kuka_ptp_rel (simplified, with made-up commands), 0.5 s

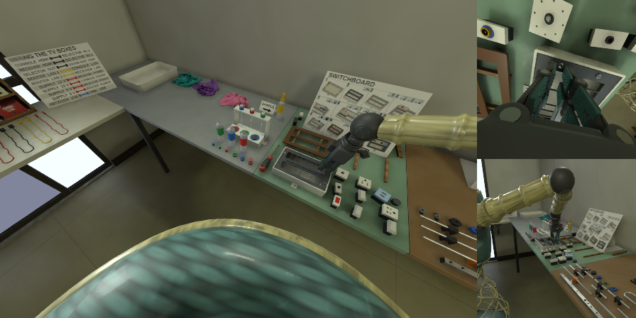R joints 125 49 44 123 -78 -57 -13, 620 -204 58, 4 12 -99, -97 26 -1, 14. Torso joints 579. Base. Camera 123 23 602, 60 20 -77, 31 -95 0

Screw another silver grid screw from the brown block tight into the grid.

PTP_REL {A1 -1.58, A2 0.66, A3 1.82, A4 -0.45, A5 2.30, A6 -2.50, A7 -24.19}
SET_torso({t1 -0.9})
